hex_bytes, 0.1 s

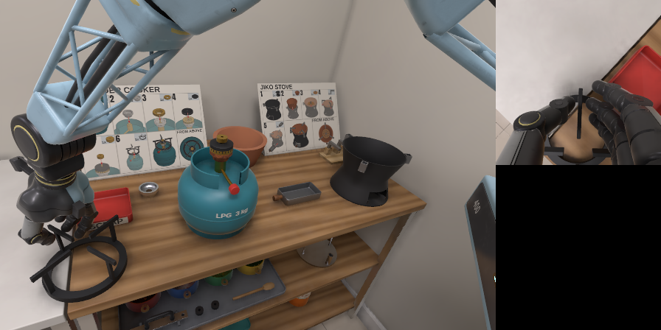R -365 466 417, -33 93 15, 42 0 91, 16, tips 0 -18 180, 30 30 185, 0 22 182, -30 30 185. Camera 552, 6 52 85, 99 -11 0

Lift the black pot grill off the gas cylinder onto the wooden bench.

8007FE8008008008000658007E57F38008008008008237F1800800800
